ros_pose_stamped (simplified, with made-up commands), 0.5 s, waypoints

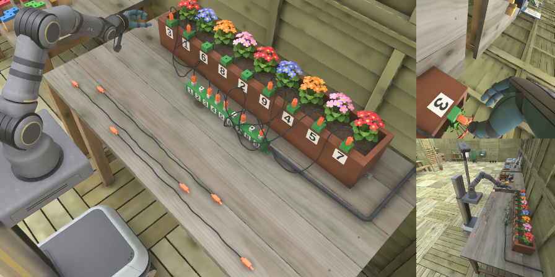R 645 247 192, 89 -29 -36, 30 95 -1, 39, tips 12 13 104, 18 65 106, 3 65 105. Base. Camera 21 -801 1035, 40 45 -79, 75 -66 0
pose: {position: {x: 0.6445, y: 0.2471, z: 0.1922}, orientation: {x: 0.122, y: 0.816, z: -0.092, w: 0.558}}
gripper: {position: 0.0391}
thumb: {thumb_x: 0.0125, thumb_y: 0.0134, thumb_z: 0.1041}
index: {index_x: 0.0179, index_y: 0.0654, index_z: 0.1057}
middle: {middle_x: 0.0033, middle_y: 0.0648, middle_z: 0.1051}
base: {forward: 0.0000, left: 0.0000, turn_left: 0.000}

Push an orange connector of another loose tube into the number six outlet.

pose: {position: {x: 0.5514, y: 0.1493, z: 0.1927}, orientation: {x: 0.216, y: 0.853, z: -0.158, w: 0.449}}
gripper: {position: 0.0390}
thumb: {thumb_x: 0.0127, thumb_y: 0.0132, thumb_z: 0.1042}
index: {index_x: 0.0180, index_y: 0.0656, index_z: 0.1054}
middle: {middle_x: 0.0029, middle_y: 0.0644, middle_z: 0.1051}
base: {forward: 0.0001, left: 0.0003, turn_left: 0.000}
